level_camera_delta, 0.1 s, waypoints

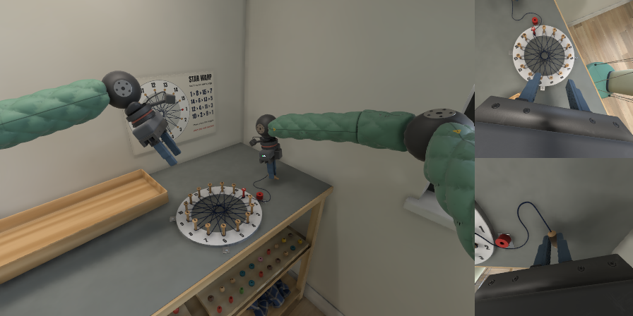R 148 506 800, 16 98 -12, 51 3 86, 14. L -177 297 567, 49 87 2, 5 0 -100, 51. Base. Head -6 28. Camera 550, 0 47 88, 100 0 0

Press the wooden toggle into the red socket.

R506496491514496539486 L502499500500500500500 B500500501 E496500
